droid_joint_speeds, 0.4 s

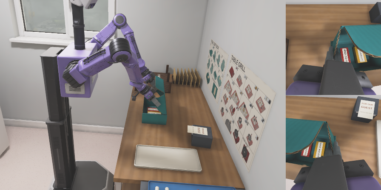R joints 130 17 37 121 37 50 -82, 530 -80 155, 67 9 -74, 19 -98 6, 6. L joints 141 19 14 122 11 25 -55, 552 171 156, 66 -19 -73, -33 -94 -5, 6. Torso joints 792. Base. Camera 346 -1370 835, 6 90 -43, 100 -4 6

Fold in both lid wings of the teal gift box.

[-0.23, -0.67, -0.07, 0.00, -0.68, 1.09, 0.87, 1.00, -0.45, -0.23, 0.14, 0.20, -0.74, 1.57, 0.36, 1.00, 0.000, 0.000, 0.000, 0.000]
